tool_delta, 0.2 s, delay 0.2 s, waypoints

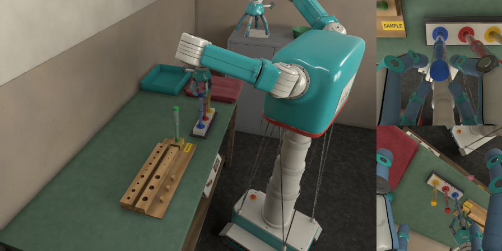R 302 426 1352, 0 100 0, -47 0 -88, 126, tips 0 -73 123, 72 0 123, 0 72 123, -72 0 123. L 56 663 1174, -2 100 0, -44 0 90, 39, tips 0 26 123, 27 0 123, 0 -26 123, -26 0 123. Base. Camera 903, 0 59 81, 100 1 0

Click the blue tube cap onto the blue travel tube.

R500500500 L525483450500500500499t500500500i500500500m500500500r500500499 B500500500
